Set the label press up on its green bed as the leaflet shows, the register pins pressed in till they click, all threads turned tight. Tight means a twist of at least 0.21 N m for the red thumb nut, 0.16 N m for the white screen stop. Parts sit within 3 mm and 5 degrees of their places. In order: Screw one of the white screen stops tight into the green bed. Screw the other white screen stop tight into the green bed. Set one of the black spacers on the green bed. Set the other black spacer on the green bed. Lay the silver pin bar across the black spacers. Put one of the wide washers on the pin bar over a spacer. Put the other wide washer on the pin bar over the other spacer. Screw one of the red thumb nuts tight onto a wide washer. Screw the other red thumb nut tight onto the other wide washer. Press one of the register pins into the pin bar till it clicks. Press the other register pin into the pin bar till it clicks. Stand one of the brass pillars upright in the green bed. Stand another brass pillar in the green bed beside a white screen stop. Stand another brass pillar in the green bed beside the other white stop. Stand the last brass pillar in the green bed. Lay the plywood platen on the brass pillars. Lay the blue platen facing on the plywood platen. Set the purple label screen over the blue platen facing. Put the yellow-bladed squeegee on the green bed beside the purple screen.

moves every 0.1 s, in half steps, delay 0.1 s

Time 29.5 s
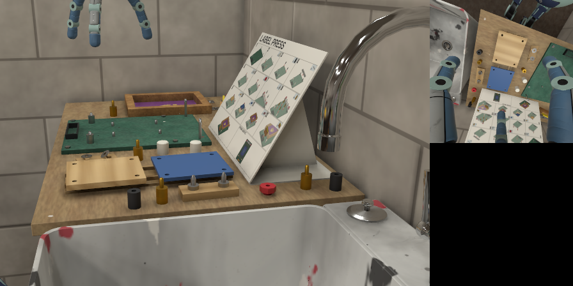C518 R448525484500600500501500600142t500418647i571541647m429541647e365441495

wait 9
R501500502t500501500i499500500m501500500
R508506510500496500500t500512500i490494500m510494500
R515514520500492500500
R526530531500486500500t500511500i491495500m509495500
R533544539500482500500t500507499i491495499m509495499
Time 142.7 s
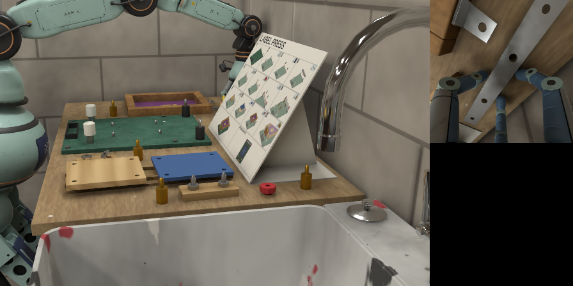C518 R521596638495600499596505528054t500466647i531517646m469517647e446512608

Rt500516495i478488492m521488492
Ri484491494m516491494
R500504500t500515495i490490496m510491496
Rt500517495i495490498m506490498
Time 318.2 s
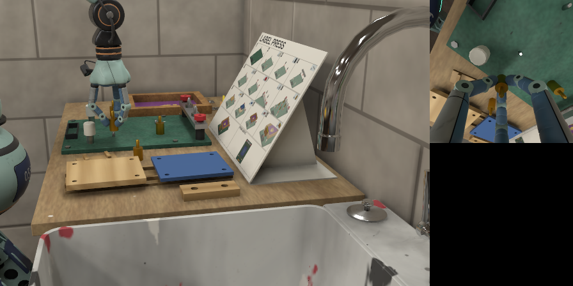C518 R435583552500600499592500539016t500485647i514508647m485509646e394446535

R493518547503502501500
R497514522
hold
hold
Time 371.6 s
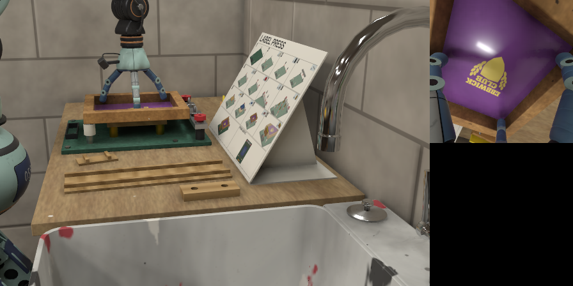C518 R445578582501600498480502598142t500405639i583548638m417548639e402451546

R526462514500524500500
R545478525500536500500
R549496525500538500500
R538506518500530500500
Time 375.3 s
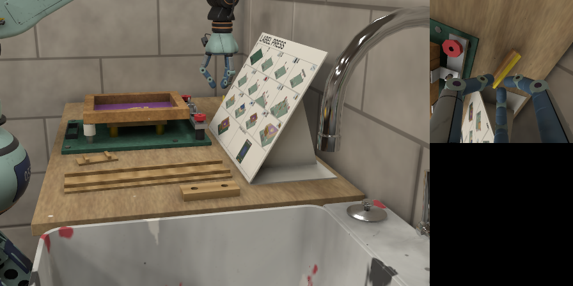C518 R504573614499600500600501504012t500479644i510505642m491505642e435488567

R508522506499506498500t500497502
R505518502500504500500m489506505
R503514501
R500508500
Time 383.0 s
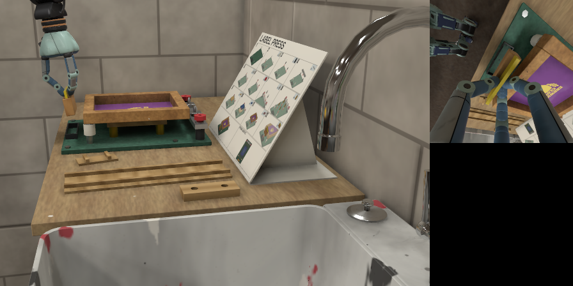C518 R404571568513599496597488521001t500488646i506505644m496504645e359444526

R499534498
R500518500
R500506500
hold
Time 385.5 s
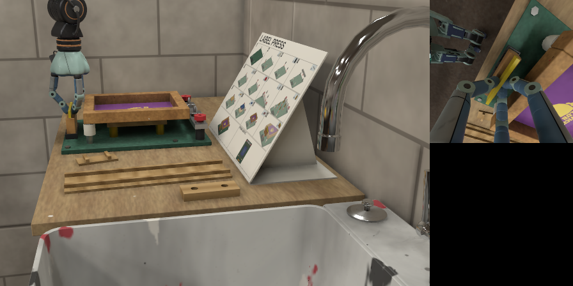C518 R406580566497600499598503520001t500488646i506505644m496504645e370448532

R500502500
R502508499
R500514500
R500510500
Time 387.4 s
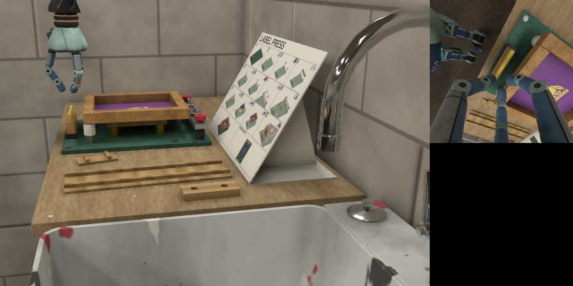C518 R406563567497600499598503520019t500481647i515509647m485509647e359444523

R501454502
R501476502
hold
hold
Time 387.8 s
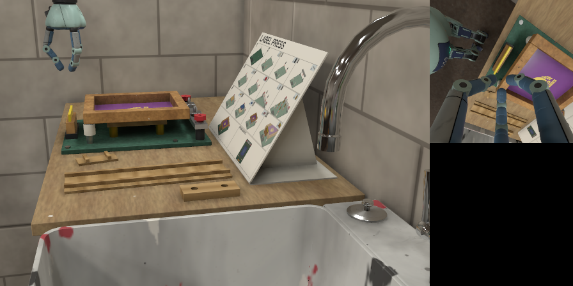C518 R406551567497600499598503520019t500482647i515509646m485509647e353442519

hold
hold
hold
hold
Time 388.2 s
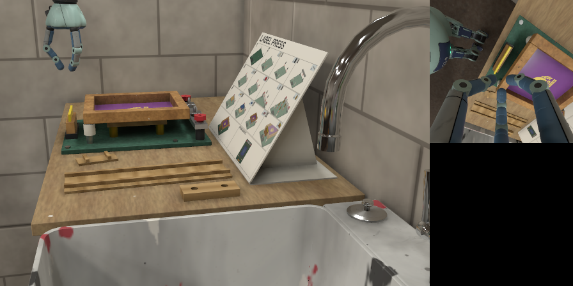C518 R406552567497600499598503520020t500482647i515509646m485509647e353442519

hold
hold
hold
hold
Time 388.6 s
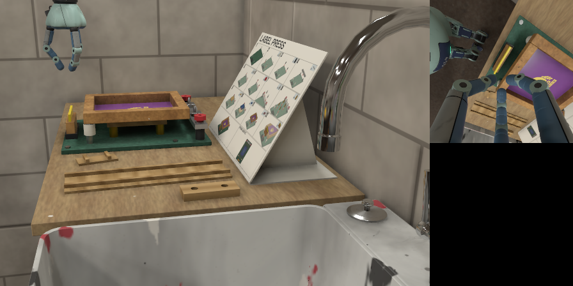C518 R406552567497600499598503520020t500482647i515509646m485509647e353442519

done
